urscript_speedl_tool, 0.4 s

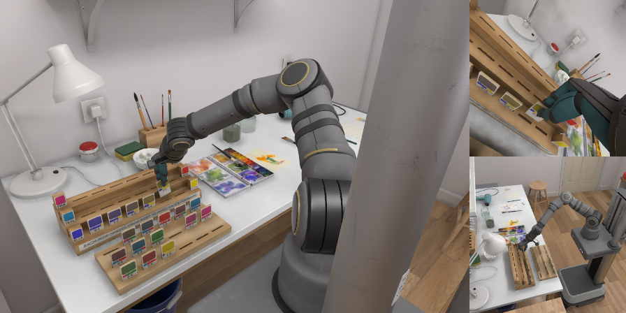R -193 537 803, 0 100 0, -59 -1 81, 0, tips 13 31 105, 18 42 105, 3 44 105. Base. Camera 634, 1 49 87, 100 -2 0

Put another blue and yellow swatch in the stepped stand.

speedl(in_tool([-0.001, -0.009, 0.023, 0.00, 0.22, -0.09]), a=5)
rq_move(255)
set_thumb([0.000, 0.000, 0.000])
set_index([0.000, 0.000, 0.000])
set_middle([0.000, 0.000, 0.000])
set_base([0.000, 0.000, 0.000])
